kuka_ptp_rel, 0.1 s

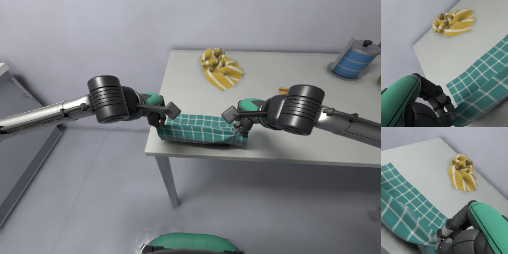R joints 61 59 -68 135 37 -78 67, 424 -121 106, 3 3 -100, 99 13 3, 0, tips 15 40 125, 25 50 126, 5 50 126, -10 43 56, -22 42 51. L joints 61 58 -68 134 37 -78 65, 431 118 108, 3 -2 -100, -99 15 -4, 0, tips 18 -43 123, 24 -56 125, 6 -52 124, -10 -43 56, -22 -42 51. Torso joints 264. Base. Head 3 46. Camera 124 4 490, 62 4 -79, 5 -100 -1

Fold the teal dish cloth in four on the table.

R: PTP_REL {A1 -0.89, A2 -0.04, A3 -0.51, A4 -0.72, A5 -2.81, A6 1.51, A7 0.63}
L: PTP_REL {A1 -0.89, A2 -0.20, A3 -0.48, A4 -0.87, A5 -2.79, A6 1.99, A7 0.36}
